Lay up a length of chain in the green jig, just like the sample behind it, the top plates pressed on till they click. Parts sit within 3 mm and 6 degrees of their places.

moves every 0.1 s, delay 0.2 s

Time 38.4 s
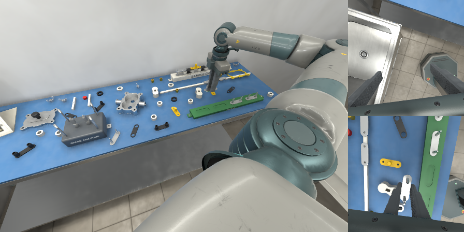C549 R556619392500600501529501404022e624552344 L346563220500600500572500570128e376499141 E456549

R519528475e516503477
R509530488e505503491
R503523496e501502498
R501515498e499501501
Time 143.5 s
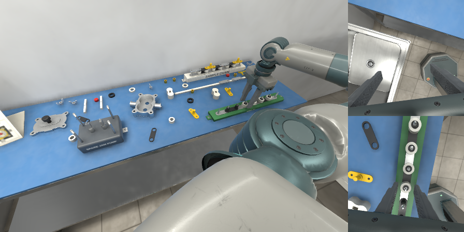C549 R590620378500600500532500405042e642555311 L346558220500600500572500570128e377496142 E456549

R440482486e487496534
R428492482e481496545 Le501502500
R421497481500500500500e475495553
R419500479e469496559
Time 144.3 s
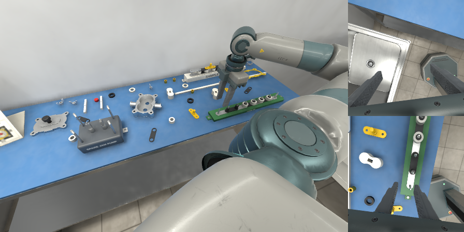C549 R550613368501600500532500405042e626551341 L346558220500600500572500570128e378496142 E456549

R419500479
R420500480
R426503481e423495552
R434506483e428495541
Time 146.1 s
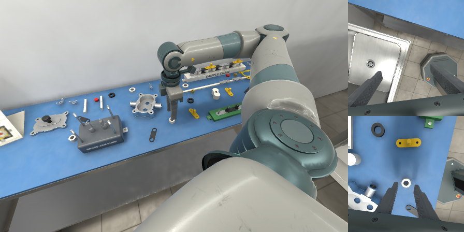C549 R499619356500600500532500405042e581550376 L346558220500600500572500570128e378496141 E456549

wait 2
R501503499
R501508499
R501515499
R501519499
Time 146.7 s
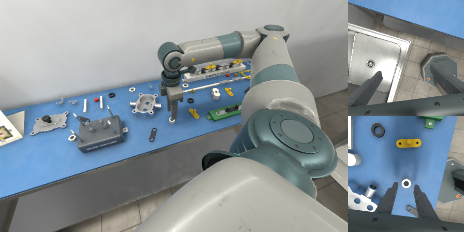C549 R499621356500600500532500405042e581550376 L346558220500600500572500570128e378496141 E456549

R501521499
R501520499
R500515499
R500510500
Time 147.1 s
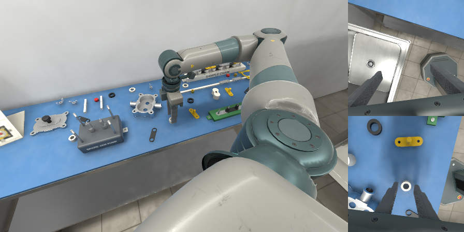C549 R499627356501600500532500405042e581553376 L346558220500600500572500570128e378496141 E456549

hold
R501502500
R501500499
hold
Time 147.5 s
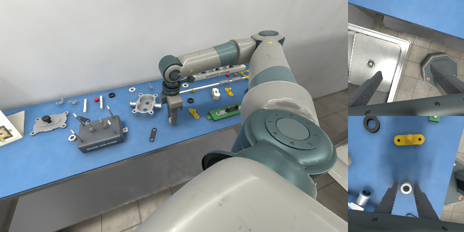C549 R499630356500600500532500405042e581554376 L346558220500600500572500570128e378496141 E456549

hold
hold
R501499499500500500460
R501499499500500500460
R501499500500500500462
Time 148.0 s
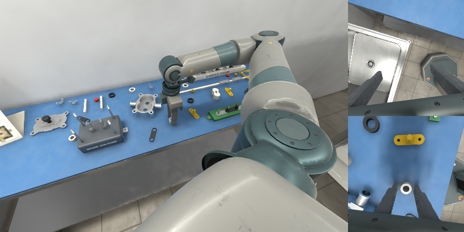C549 R499630356500600500532500405037e581554376 L346558220500600500572500570128e378496141 E456549

hold
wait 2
R500498499
R500495499
R501486499
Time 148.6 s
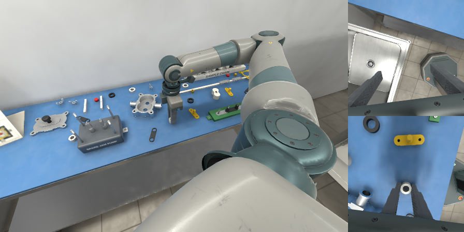C549 R499630356501600500532500405027e581554376 L346558220500600500572500570128e378496141 E456549

R504473500
R515463503
R532458506
R552462510
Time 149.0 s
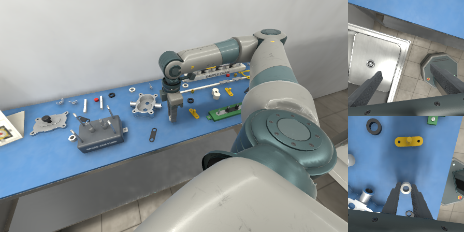C549 R501621357500600500533500405027e583552375 L347558220500600500572500570128e378496141 E456549

R569472514
R579484516
R583493517
R584497517
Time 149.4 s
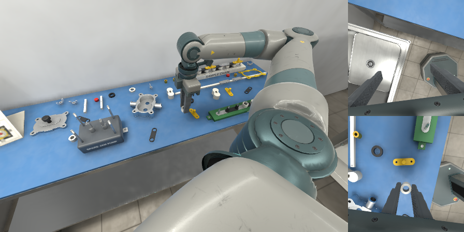C549 R523612362500600500533500405027e604550363 L346558220500600500572500570128e378496141 E456549

R584499517
R585498518
R585498517
R581498516
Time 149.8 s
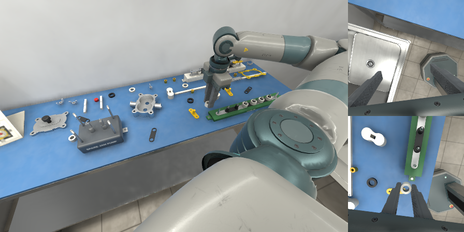C549 R547612367500600500532500405027e627550340 L346558220500600500572500570128e378496141 E456549

R575499515
R562502513
R545506509
R527509505
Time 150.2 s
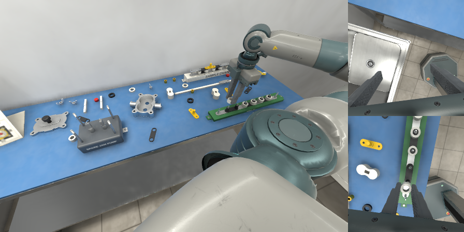C549 R574612373500600499532500405027e639549320 L346558220500600500572500570128e377496142 E456549

R513510502
R505507501
Re499525499
Re500526500
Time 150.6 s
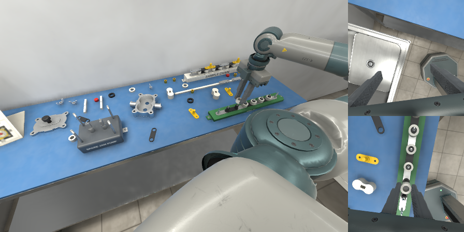C549 R579615374501600500533500405027e640548316 L346558220500600500572500570128e377496142 E456549

hold
hold
hold
hold
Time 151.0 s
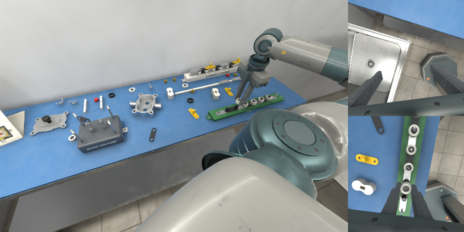C549 R579615374500600500532500405027e640554315 L346558220500600500572500570128e377496142 E456549

R500500498
R500501498
R501503498
R501505498
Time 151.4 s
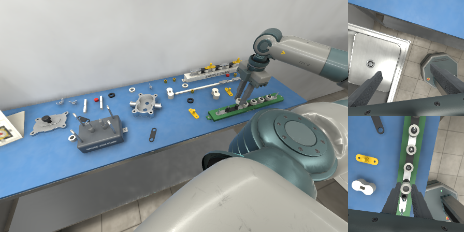C549 R579616374501600500532500405027e640554316 L346558220500600500572500570128e377496142 E456549

R501506499
R500506499
R500506499
R500506499
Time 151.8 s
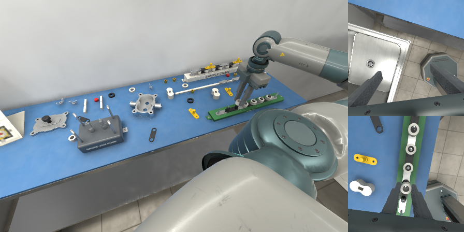C549 R579618374500600500532500405027e640554315 L346558220500600500572500570128e377496142 E456549

R501506499
R501505499
R501505499
R500506499
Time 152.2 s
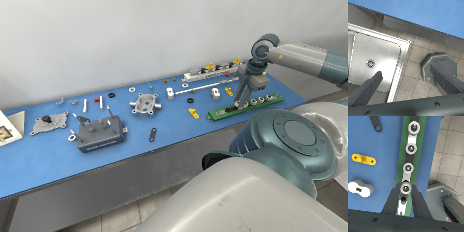C549 R579620374500600500532500405027e640554315 L346558220500600500572500570128e377496142 E456549

R500506499
R500506499
R500506499
R501506499
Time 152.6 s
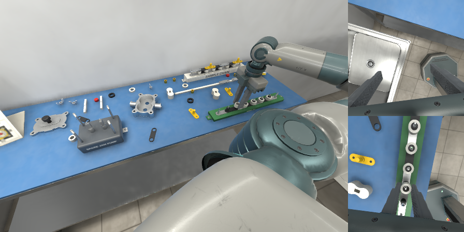C549 R579622374501600500532500405027e640554315 L346558220500600500572500570128e377496142 E456549

R501506499
R501505499
R500504499
hold
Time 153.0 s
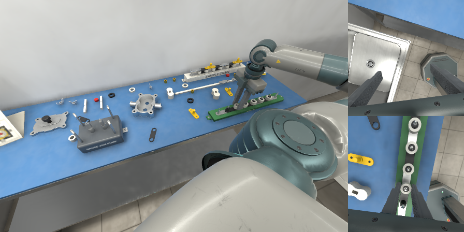C549 R579624374501600500532500405027e640554315 L346558220500600500572500570128e377496142 E456549

hold
hold
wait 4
R500500499500500500515
hold
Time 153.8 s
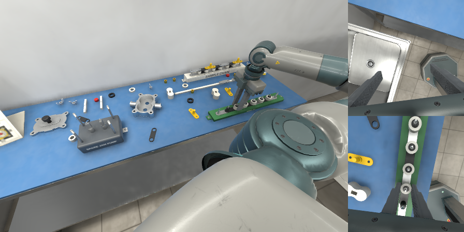C549 R579625374501600500532500405027e640554315 L346558220500600500572500570128e377496142 E456549

hold
hold
R501497499
R501494499
R500485499e500503500
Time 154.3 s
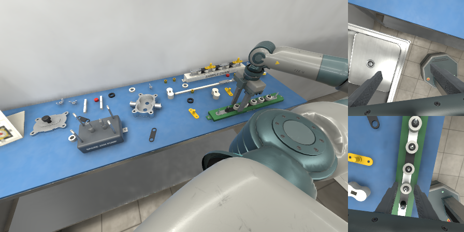C549 R579625373501600500532500405042e640554315 L346558220500600500572500570128e377496142 E456549

R498473499e499502502
R486465496e497500509
R468465492e490496524
R447471487e483496539
